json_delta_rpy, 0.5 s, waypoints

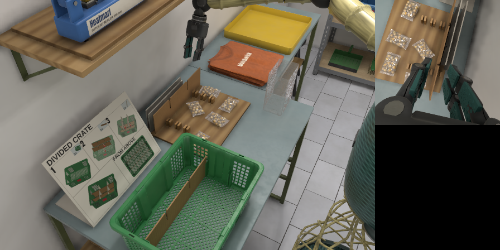R 934 -260 248, 0 37 -93, 100 -1 0, 34. Camera 233 889 1134, 39 -60 -70, -85 -52 -2

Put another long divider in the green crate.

{"arm": {"position": {"x": 13.3, "y": -20.9, "z": 0.0}, "rotation": {"roll": -0.7, "pitch": -0.2, "yaw": 0.0}}}
